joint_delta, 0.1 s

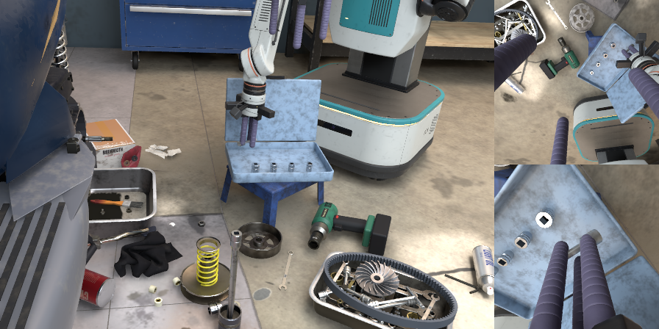R joints 122 -13 7 95 7 -29 -28, 602 -107 211, 4 -1 -100, 77 -64 4, 18. L joints 135 -6 15 54 23 -97 46, 729 85 589, 0 0 -100, 0 -100 0, 116. Torso joints 167. Camera 1700 626 862, -73 -48 -48, -59 81 7

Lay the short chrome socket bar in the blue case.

R499470509517439514565494 L500500500500500501500500
